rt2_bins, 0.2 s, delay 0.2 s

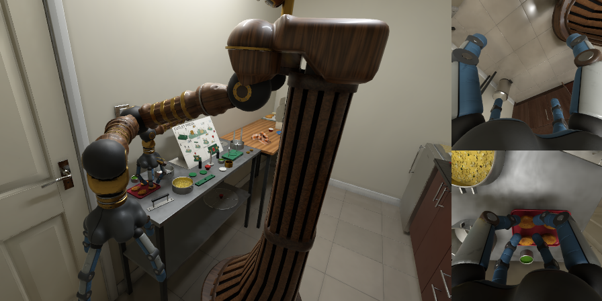R 644 -5 50, 0 0 -100, 84 55 0, 44, tips 0 -32 179, 31 0 179, 0 32 179, -32 0 179. L 289 588 239, 0 0 -100, 0 -100 0, 195, tips 0 110 179, 110 0 179, 0 -110 179, -110 0 179. Base. Camera -58 900 731, 27 -88 -40, -94 -32 6

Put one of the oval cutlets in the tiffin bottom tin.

0 129 128 123 128 128 128 198 128 128 128 128 128 128 128 128 128 128 128 128 128 128 128 128 128 128 0 128 128 128 128 128 128 128 128 128 128 128 128 128 128 128
